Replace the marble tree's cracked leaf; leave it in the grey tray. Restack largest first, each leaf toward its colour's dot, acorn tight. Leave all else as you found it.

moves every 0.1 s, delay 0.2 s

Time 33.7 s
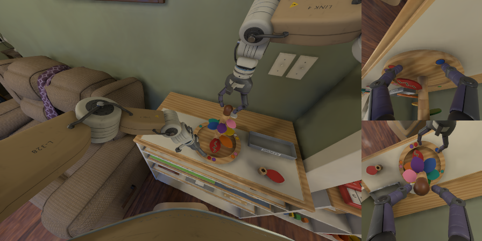C549 R551587345500600499444501583042t500471646i500529647e577505298 L526645332545587523453501588084t500551646i500450647e449556300 E500549

R500499498500555500500t500505500i500495500
R499499498500542500500
R499499499500528500500t500505500i500495500
R499499498500514500500t500502500i500495500
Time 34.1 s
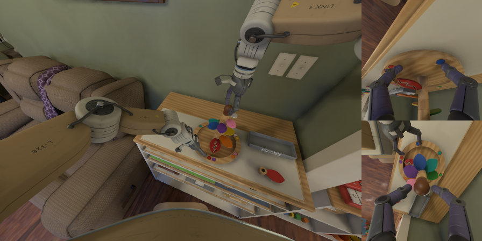C549 R551586345500600499523500597037t500473646i500527647e578507298 L526645332544587523453500588084t500551646i500450647e449556300 E500549

Ri500499500
Rt500509497i500488496
Rt500516494i500478491 Li500501501
R499498498500498500500t500520492i500471488
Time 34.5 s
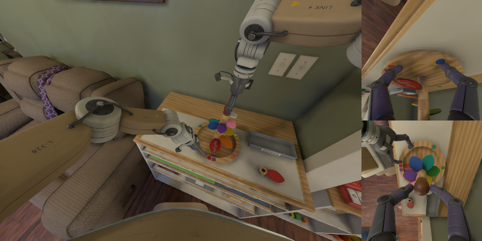C549 R551586345500600499540501592033t500475646i500524647e578508299 L526645332544587523453500588084t500551646i500450647e449556300 E500549

R499498499500491500500 Lt500501500
R499498499500481500500t500519493
R499497498501464500500
R499498498501450500500t500520493e495489496 Li500501500
